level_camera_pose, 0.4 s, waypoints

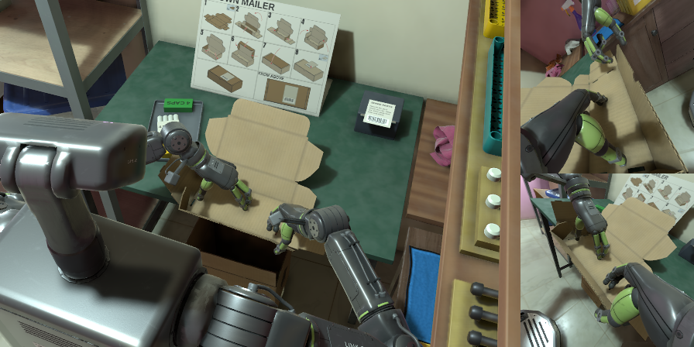R 57 1009 694, -34 94 -7, -14 2 99, 49, tips 15 15 125, 23 79 125, 6 79 125, -10 40 66, -21 39 60. L -74 1041 829, 3 100 1, -98 3 20, 96, tips 15 14 122, 24 -106 124, 7 -106 124, -10 -40 66, -21 -39 60. Base. Camera 1889, 1 75 66, 100 -2 0
R514752424466594493486502599049t500500500i500500500m500500500r500500500l500500500 L481760457503600501402503520096t500500500i500500500m500500500r500500500l500500500 B500500500

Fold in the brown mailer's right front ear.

R517752437466594493486502599050r500500499l501500499 L480765457499600500402499519096t501496501m499500503r500500501l501501500
